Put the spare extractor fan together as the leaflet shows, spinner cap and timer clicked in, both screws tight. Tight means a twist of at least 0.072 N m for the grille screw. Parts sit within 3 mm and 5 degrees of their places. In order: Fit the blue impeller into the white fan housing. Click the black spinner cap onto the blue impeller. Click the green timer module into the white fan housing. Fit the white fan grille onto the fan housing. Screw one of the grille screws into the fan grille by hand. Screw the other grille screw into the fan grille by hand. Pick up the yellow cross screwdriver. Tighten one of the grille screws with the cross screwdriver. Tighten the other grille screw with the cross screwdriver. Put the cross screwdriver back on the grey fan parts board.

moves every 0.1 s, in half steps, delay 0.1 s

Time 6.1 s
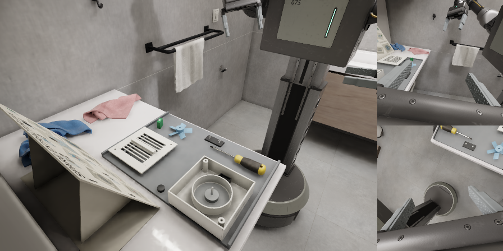C536 R553546459522590463402521493110e495484532 L616561399418507556557508582110e729580384

hold
B503500495
B510500484
B519499468
R493502498e506488508 L492502496 B527499452
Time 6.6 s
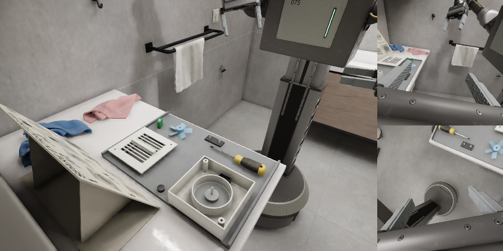C536 R549545460520590461402520497110e494484536 L610561398420507560560509579110e721580377

Re510484513 B534498441
L493500500 B540498433
Re508490507 B542497428
R500500503 B542497428
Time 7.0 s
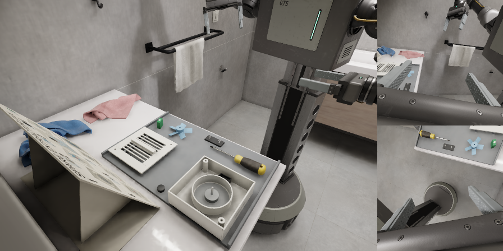C536 R531546467512590459403521516110e494481553 L578561394433507574574508566110e684580353

B539497434
R501500504 B534498443
B527499455
R506498501e494508495 B518499470
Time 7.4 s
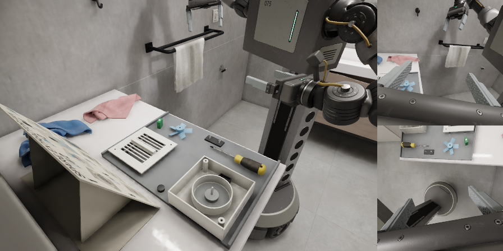C536 R515546477505590457408521532110e495481568 L549561396447507585585508552110e647580338

Re490512493 L507498500 B509500485
R506498498e483520491 L509498498
hold
hold
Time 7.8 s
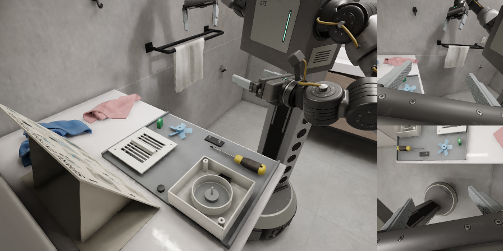C536 R514546478504590457408521534110e492484568 L546561397449507586586508550110e642580336

hold
hold
R500502500 L500502500
R503512500e500514500 L503512500e500514500
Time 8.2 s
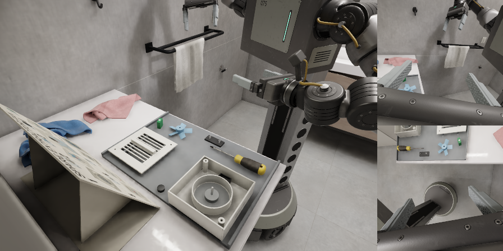C536 R513546478504590457408521535110e492484568 L546561397449507586586508550110e642580336

R503530500e500532500 L502530499e500530500
R500548500e500546500 L500546500e500546500
R497556500e497552500 L497556500e501550502
R497556500e496552498 L498556501e501550502
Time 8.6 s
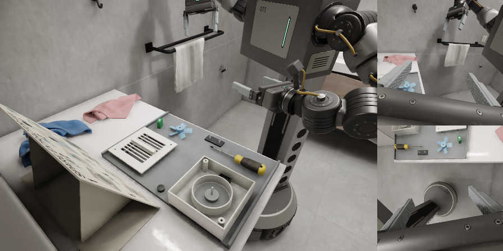C536 R514554478504590457408521535110e492492568 L546569397449507586586508550110e642587336

R500550500e497550500 L500552500e501548502
R501546502e500546500 L501546502e500546500
R501540502e501542502 L500540500e499544498
R500526500e505534504 L500526500e496536495
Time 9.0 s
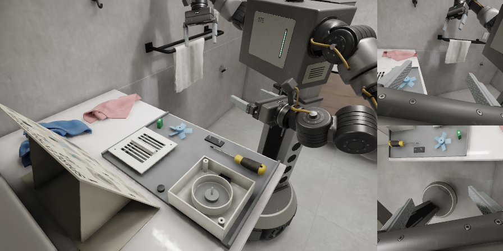C536 R514564478504590457408521535110e492501568 L546579397449507586586508550110e643597336

L500512500
R500502500
hold
hold
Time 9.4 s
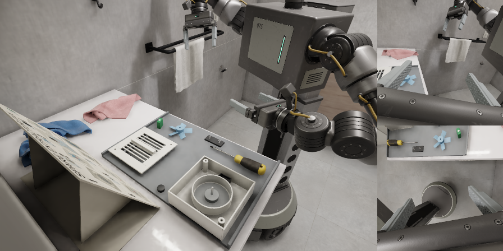C536 R514565478504590457408521534110e493503568 L546580397449507586586508550110e642599336

hold
L490506503495498496460
L476514508488492491460
L452526516477486483460
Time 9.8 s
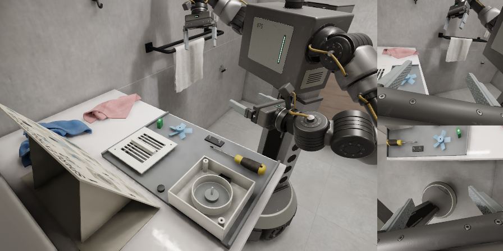C536 R514565478504590457408520535110e492504568 L544582398448511585585508552109e640598335

L431536522468480474500
L415546524462476466460e353486476
L408550527459474463466
L405550527460472460500
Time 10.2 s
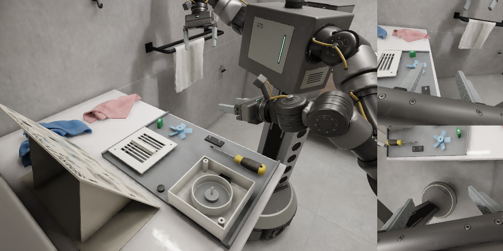C536 R514565478504590457408520535110e492503568 L529590403442541570578504562051e614596331

L407548526460472460500e293432509
L408548527460474457500e299404520
L406550529460476455500e309374533
L411554528465474454500e331358546
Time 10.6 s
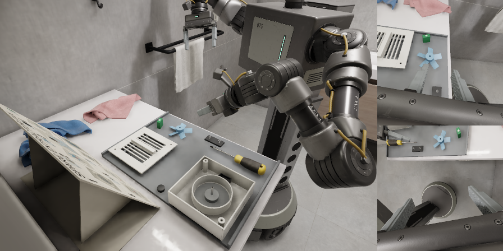C536 R513565478504590457408520535110e492503568 L510600409448572546568501574046e575579334

L421558525466474455500e352364563
L441552518473478461500e385392567
L461540512481486472500e421424558
L481526505489490483500e458456534
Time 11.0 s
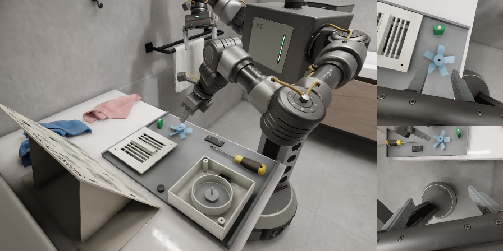C536 R513566478504590457408521535110e492503568 L497610413465590525556500583046e552558346

L494514502495496494500
L500504500
hold
hold
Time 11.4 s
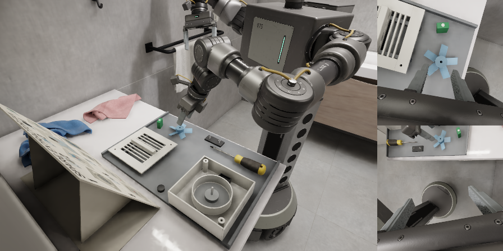C536 R513565478504590457408521534110e493504568 L497612413467592522555500584046e550556348

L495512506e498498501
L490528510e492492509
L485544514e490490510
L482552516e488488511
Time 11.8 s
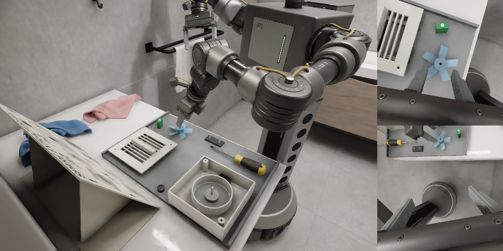C536 R513565478504590457408521535110e492504568 L495617415467592522555500584046e549555349

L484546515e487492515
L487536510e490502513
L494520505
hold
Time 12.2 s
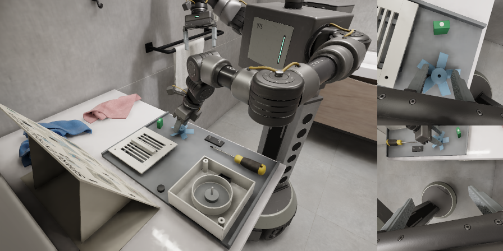C536 R513565478504590457408521535110e493503568 L492624417467592522555500583046e547554351

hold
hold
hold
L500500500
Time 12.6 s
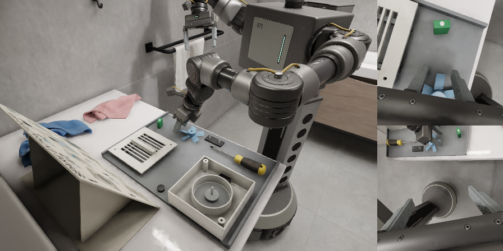C536 R513565478504590457408521535110e492504568 L492624417467592522555500584046e547555351

L503494498
L506484495
L511466492
L519446488
L520442487
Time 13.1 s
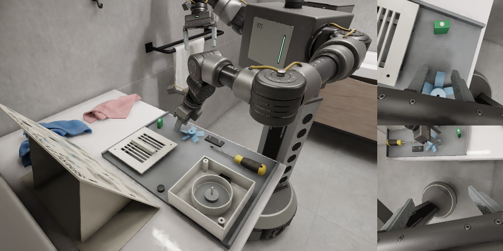C536 R513565478504590457408521534110e492504568 L494620416467592522555500584046e549551349

L517452489e513454488
L511474492e508466494
hold
hold
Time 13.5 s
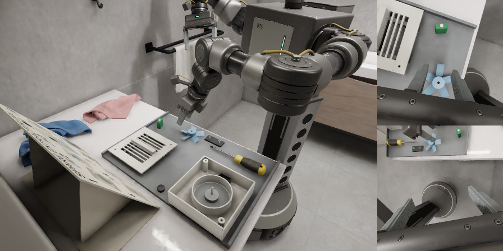C536 R514565478504590457408521534110e493504568 L497612414467592522555500584046e551544347

hold
hold
L512508496500490500500
L524520492499480498500e505494494
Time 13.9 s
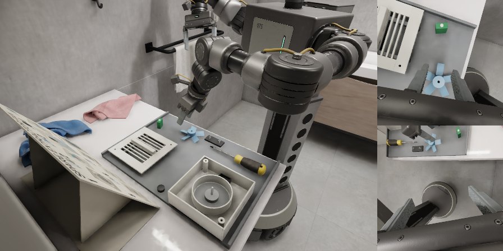C536 R513565478504590457408521535110e493504568 L497612414466592521553500585046e551544347

L539540488499464498500e502492499
L542554486499452498500
L528556491499460498500
L505540496499478498500
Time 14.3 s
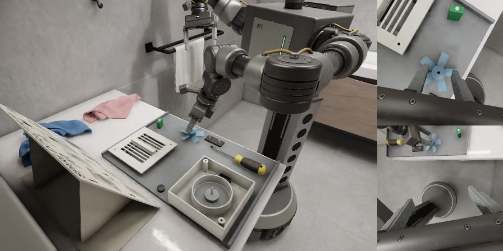C536 R514565478504590457408521534110e493504568 L504621411463592511529500596046e550546348

L494524499
hold
hold
L500498500
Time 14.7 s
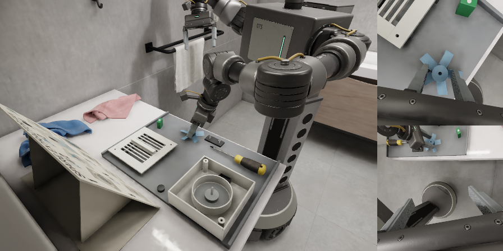C536 R513565478504590457408521535110e493504568 L504625411463592510526500597046e549548349

hold
hold
L500500500500500500460
L500500500500500500460
L500500500500500500460
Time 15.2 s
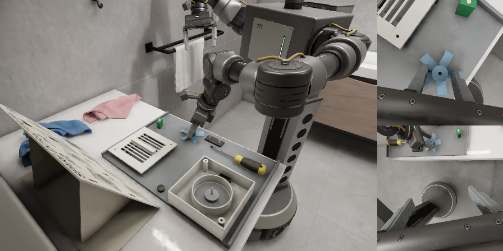C536 R513565478504590457408521535110e493504568 L503624411463592510526500597042e549548349

L500500500500500500460
L500500500500500500470
hold
L500498500
L500486500
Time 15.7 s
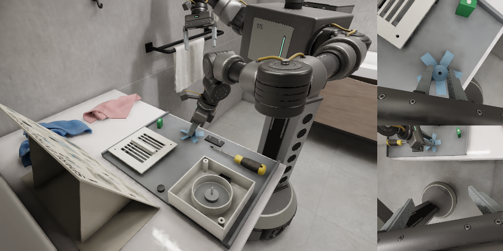C536 R513565478504590457408521535110e493504568 L503624411463592510526500597029e549548349

L502470496500498500500e501458502
L505448481500486500500e511426494
L510434457500472500500e521408491
L517442419500460500500e545418470
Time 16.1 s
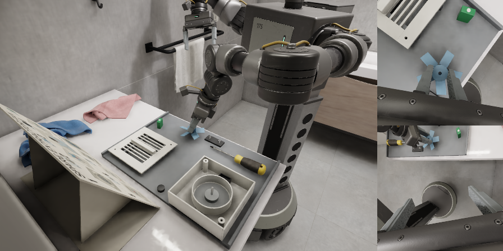C536 R513565478504590457408521535110e492504568 L504616407462592507517500599029e551536348

L522460387500456500500e565446453
L528478371500456500500e578478438
L530488364500458500500e584488439
L529494367499460498500e581482448
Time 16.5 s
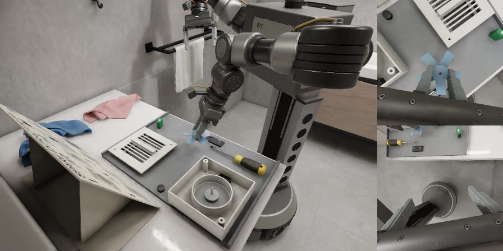C536 R513565478504590457408521534110e492504568 L509610383462592496488499599029e565529337

L527492367499460498500e582480455
L526490369499460498500e578490461
L529492370500458500500e575504463
L526496379500460500500e561510471
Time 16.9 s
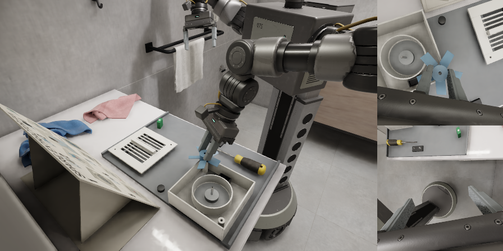C536 R513565478504590457408521535110e492504568 L514608357465593485461500592029e581527329

L523502392500464500500e547512479
L516512425497474500500e526512488
L510514460497482500500e512508493
L503512485
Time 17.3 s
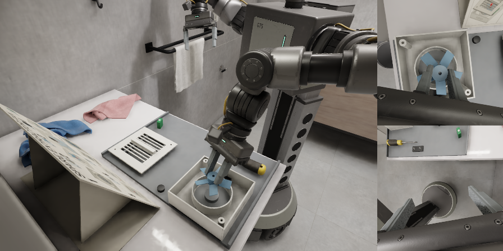C536 R514565478504590457408521535110e492503568 L518610341469592478443500583029e588529325

L500504497500496500500
hold
hold
hold
L498500501
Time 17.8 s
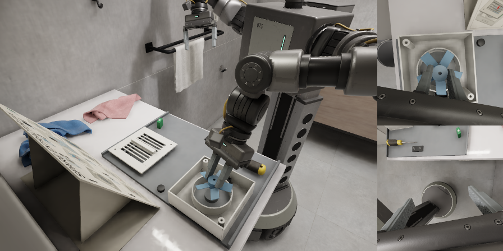C536 R513565478504590457408521535110e492503568 L518611341469593478442500581029e588529325

L497504500
L497506500
L498506501
L498506501
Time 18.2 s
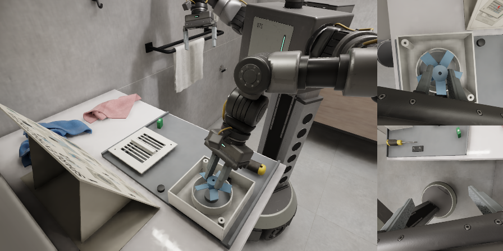C536 R513565478504590457408521535110e492503568 L517612341469593478442500582029e587530325

L498508501
L500510500
L500512500
L502512499
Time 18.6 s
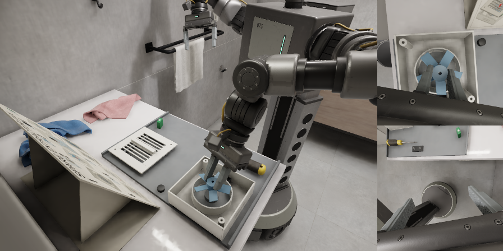C536 R513565478504590457408521535110e492503568 L517613341469592478442500582029e587531325

L502512499
L500510500
L500510500
L500510500
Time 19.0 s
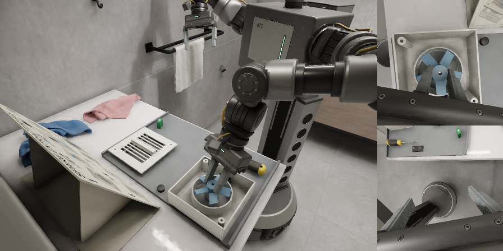C536 R513565478504590457408521535110e492503568 L517616341469593478442500582029e587532325

L500512500
L500512500
L501512502
L501510502
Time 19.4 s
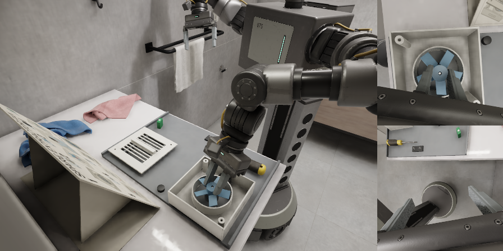C536 R513565478504590457408521535110e492503568 L517618341469593478442500581029e586534325

L500510500
L500510500
L500510500
L500508500
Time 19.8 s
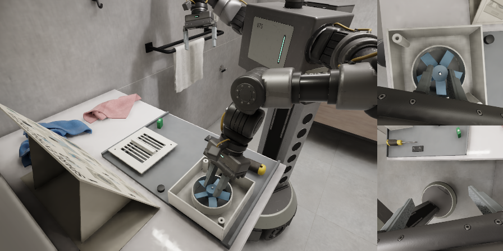C536 R513565478504590457408521535110e492503568 L517620341469593478442500581029e586535325

hold
hold
L500502500500500500515
hold
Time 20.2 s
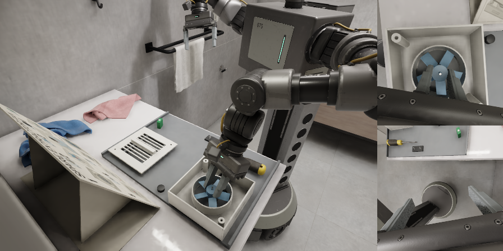C536 R513565478504590457408521535110e492503568 L517620341469592478442500581031e586535325

hold
hold
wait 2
L500492500
L500482500
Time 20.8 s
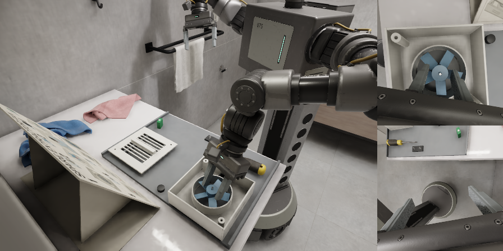C536 R513565478504590457408521535110e492504568 L517620341469592478442500581044e586535325

L497462502
L491440504500498500500
L468434514498494501491
L431446528498492501500e433456538
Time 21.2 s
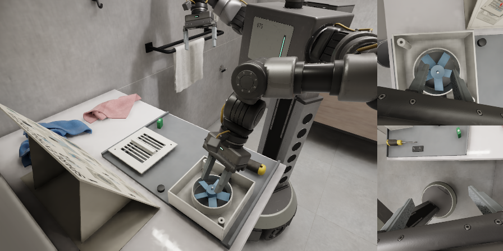C536 R514565478504590457408520535110e492503568 L515610342469592477441500581044e585530326

L402472539498492501500
L387492543497492502500
L393514538497492502500
L414532525498492504500
